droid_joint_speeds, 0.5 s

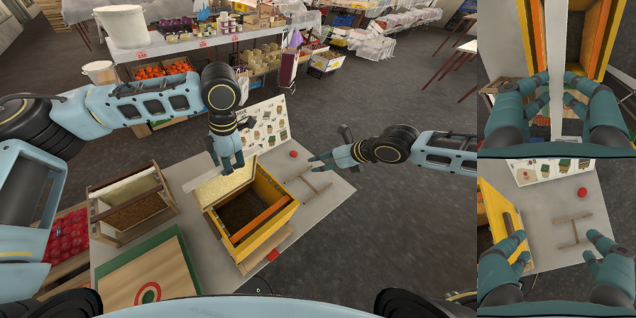R joints -25 113 8 121 85 -34 116, 491 -311 1077, 48 17 -86, 34 -94 0, 84, tips 19 -50 131, 19 50 131, -19 50 131, -19 -50 131. L joints 98 25 -85 105 99 -96 116, 405 33 1164, 0 1 -100, -82 -58 0, 15, tips 19 15 129, 19 -16 130, -19 -15 130, -19 15 130. Torso joints 824. Base. Head 0 50. Camera 131 -1 1519, 64 0 -77, 0 -100 0

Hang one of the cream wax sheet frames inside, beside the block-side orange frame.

[-0.01, 0.01, 0.01, 0.00, 0.00, 0.00, 0.01, 0.24, 0.000, 0.000, 0.000, 0.000, 0.000, 0.000, 0.000, 0.000, 0.000, 0.000, 0.000, 0.000, 0.03, -0.46, 0.00, -0.17, 0.01, 0.03, 0.31, 1.00, 0.000, 0.000, 0.000, 0.000, 0.000, 0.000, 0.000, 0.000, 0.000, 0.000, 0.000, 0.000, 0.000, 0.000, 0.000, 0.000, 0.00, 0.00]
